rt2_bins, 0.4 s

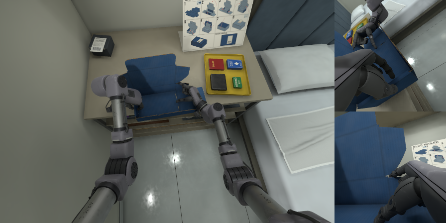R 604 -132 843, 46 76 -46, 82 -16 55, 65, tips 16 -5 125, 26 106 124, 5 44 74, -11 40 66, -27 37 60. L 528 114 882, 0 16 -99, -1 99 16, 4, tips 15 -36 125, 22 -65 123, 5 -45 62, -12 -43 57, -28 -40 51. Base. Head -9 69. Camera 216 -8 1576, 36 -5 -93, -15 -99 0

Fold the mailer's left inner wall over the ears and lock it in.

0 128 128 128 128 128 128 54 128 128 128 128 128 128 128 128 128 128 128 128 128 128 128 152 111 143 124 128 128 201 128 135 129 128 126 130 128 129 135 128 129 132 128 129 133 128 128 128 128 128
